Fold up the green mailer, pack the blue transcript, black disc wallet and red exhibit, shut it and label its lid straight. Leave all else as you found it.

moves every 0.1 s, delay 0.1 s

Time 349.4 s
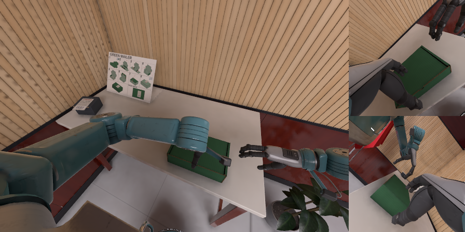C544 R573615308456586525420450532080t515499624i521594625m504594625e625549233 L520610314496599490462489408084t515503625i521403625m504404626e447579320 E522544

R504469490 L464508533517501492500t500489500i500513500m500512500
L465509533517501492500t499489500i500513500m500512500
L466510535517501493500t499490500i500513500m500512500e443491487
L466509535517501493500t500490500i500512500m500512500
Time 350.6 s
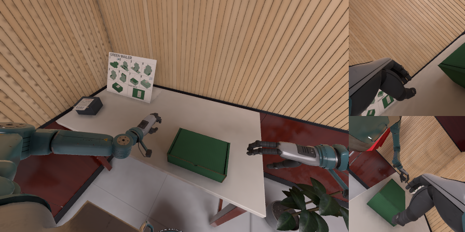C544 R575605305456586525420450532080t515499624i521594625m504594625e627543227 L477621362529575559468566432023t515474624i521436625m504435625e391570301 E522544

L466510535517501492500t499500500i500499500m500501500
L466511535517501492500t500494499i500503500m500503500
L467511535517500492500t499507502i500494502m500497501e514516504
L470509533516501493500
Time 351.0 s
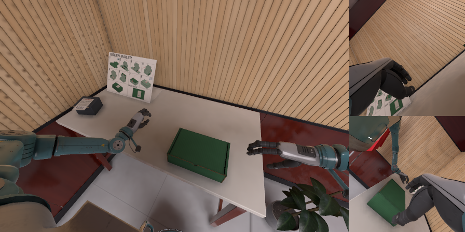C544 R575605305456586525420450532080t515499624i521594625m504594625e627543227 L462625378537554575476584451014t515467623i521439624m504437625e391574298 E522544

L481505520510501495500i500496501
L493502507504500498500
hold
hold
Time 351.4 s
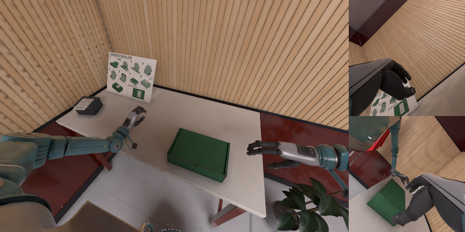C544 R575605305456586525420450532080t515499624i521594625m504594625e627543227 L456626385541542581481591462022t515472624i521435625m504434625e396579300 E522544

B500501501
B503507508
B508519522
R498500502 B512532537
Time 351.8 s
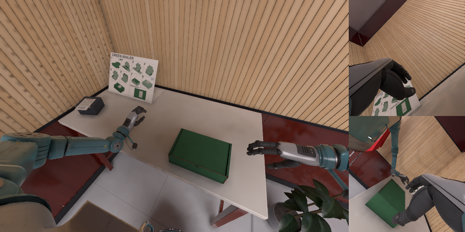C544 R574605306456586525420450532080t515499624i521594625m504594625e626543228 L456626386541542581481591463022t515472624i521435625m504434625e395580301 E522544

B516543550
B518550558
B519554562
B519554563
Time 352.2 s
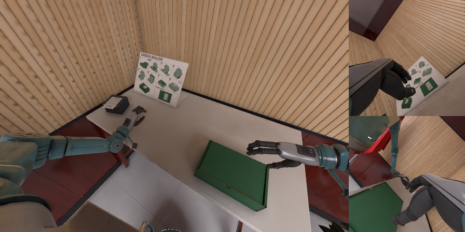C544 R575605305456586525420450532080t515499624i521594625m504594625e627543227 L456626385541542581481591462022t515472624i521435625m504434625e396579300 E522544

B518551559
B515543550
B512533539
B508521525
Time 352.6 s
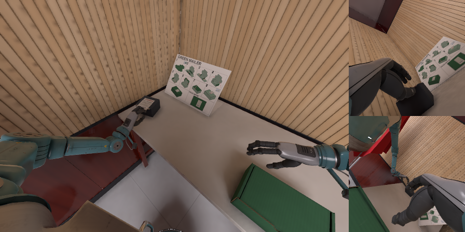C544 R575605305456587525420450532080t515499624i521594625m504594625e629543223 L456627385541542581481591462022t515472624i521435625m504434625e399579300 E522544

B503508510
hold
hold
hold
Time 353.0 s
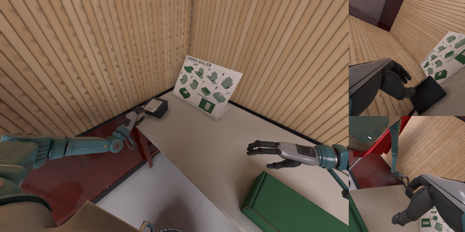C544 R575605305456586525420450532080t515499624i521594625m504594625e627543228 L456626386541542581481591462022t515472624i521435625m504434625e396579301 E522544

hold
hold
hold
L502502506
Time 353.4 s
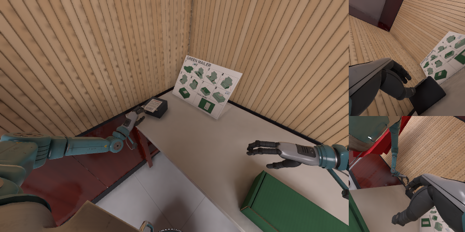C544 R575605305456586525420450532080t515499624i521594625m504594625e627543227 L456626385541542581481591462022t515472624i521435625m504434625e396579300 E522544

L504505513
L506505515
L506504514
L506502514
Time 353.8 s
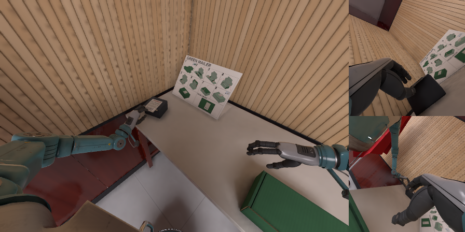C544 R575605305456586525420450532080t515499624i521594625m504594625e627543227 L458628391541542581481591462022t515472624i521435625m504434625e401582303 E522544

L507501515
L507500515
L507500513
L504500508
